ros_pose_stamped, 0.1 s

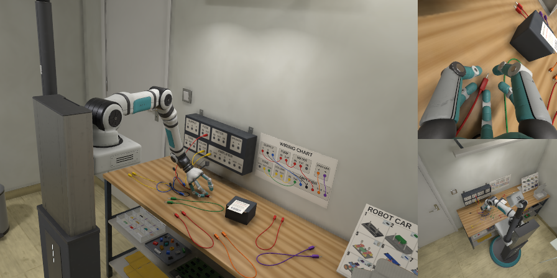R 654 -15 792, 27 -71 -65, -96 -14 -24, 45, tips 0 -30 147, 29 -10 147, 18 25 147, -19 23 146, -30 -8 146. Base. Camera -545 -1134 1688, 68 65 -34, 71 -70 9
pose: {position: {x: 0.6537, y: -0.0154, z: 0.7918}, orientation: {x: 0.657, y: -0.629, z: 0.375, w: 0.180}}
gripper: {position: 0.0451}
thumb: {thumb_x: 0.0000, thumb_y: -0.0303, thumb_z: 0.1469}
index: {index_x: 0.0290, index_y: -0.0098, index_z: 0.1469}
middle: {middle_x: 0.0183, middle_y: 0.0253, middle_z: 0.1469}
ring: {ring_x: -0.0192, ring_y: 0.0232, ring_z: 0.1465}
little: {little_x: -0.0298, little_y: -0.0079, little_z: 0.1460}
base: {forward: 0.0000, left: 0.0000, turn_left: 0.000}

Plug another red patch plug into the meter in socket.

pose: {position: {x: 0.6545, y: -0.0184, z: 0.7857}, orientation: {x: 0.654, y: -0.629, z: 0.380, w: 0.182}}
gripper: {position: 0.0454}
thumb: {thumb_x: 0.0000, thumb_y: -0.0301, thumb_z: 0.1469}
index: {index_x: 0.0286, index_y: -0.0099, index_z: 0.1467}
middle: {middle_x: 0.0183, middle_y: 0.0252, middle_z: 0.1469}
ring: {ring_x: -0.0143, ring_y: 0.0282, ring_z: 0.1465}
little: {little_x: -0.0268, little_y: -0.0139, little_z: 0.1480}
base: {forward: 0.0001, left: -0.0001, turn_left: 0.000}
